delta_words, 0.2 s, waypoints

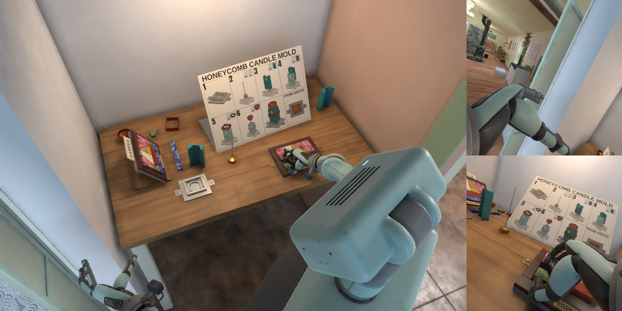R 194 1057 777, -52 85 7, -35 -29 89, 18, tips 15 18 91, 14 60 92, 5 38 53. L -265 749 292, -21 28 94, 98 12 19, 81, tips 13 10 103, 18 -89 104, 3 -89 105. Base. Camera 1077, 0 79 61, 100 0 0

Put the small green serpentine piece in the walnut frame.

R left 6 down 2 away 16 tipaway 0 close 1t499500499i500500500m500500500 L away 1 B500500500
